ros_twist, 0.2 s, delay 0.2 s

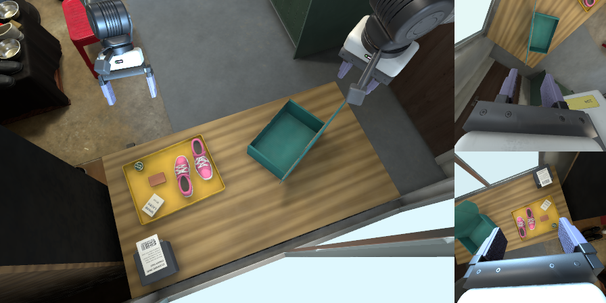R 494 -384 493, 61 19 -77, 29 -96 0, 94. L 509 106 656, -7 5 -100, -57 -82 0, 44. Base. Camera 849 -101 1111, -34 -5 -94, -10 99 -2

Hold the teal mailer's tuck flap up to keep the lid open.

right_twist: {linear: {x: 0.000, y: 0.002, z: -0.085}, angular: {x: 0.00, y: 0.00, z: 0.00}}
right_gripper: {position: 0.094}
left_twist: {linear: {x: 0.000, y: 0.001, z: -0.089}, angular: {x: 0.00, y: 0.00, z: 0.00}}
left_gripper: {position: 0.044}
cmd_vel: {linear: {x: 0.000, y: 0.000}, angular: {z: 0.00}}
